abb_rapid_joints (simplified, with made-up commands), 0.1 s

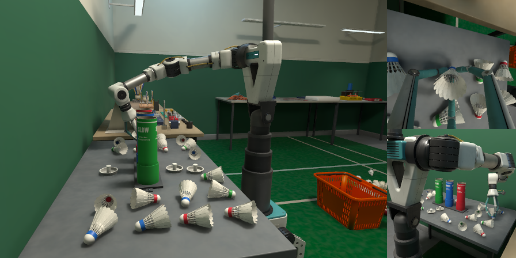R joints 87 25 -117 45 -78 90 48, 589 -277 32, -38 -22 -90, -83 52 22, 23, tips 0 -17 198, 16 10 198, -14 9 198. Torso joints 327. Base. Camera 719 1105 374, -30 -93 -20, -95 30 2
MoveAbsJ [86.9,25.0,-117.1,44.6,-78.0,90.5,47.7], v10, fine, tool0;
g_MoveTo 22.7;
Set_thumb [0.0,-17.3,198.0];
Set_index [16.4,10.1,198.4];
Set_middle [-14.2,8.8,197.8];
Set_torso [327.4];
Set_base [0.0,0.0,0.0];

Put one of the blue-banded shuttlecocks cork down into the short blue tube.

MoveAbsJ [92.4,27.5,-118.0,51.4,-75.9,91.6,51.1], v300, fine, tool0;
g_MoveTo 19.8;
Set_thumb [0.0,-15.4,198.0];
Set_index [15.2,7.2,198.3];
Set_middle [-14.7,7.7,197.8];
Set_base [0.1,0.0,0.0];
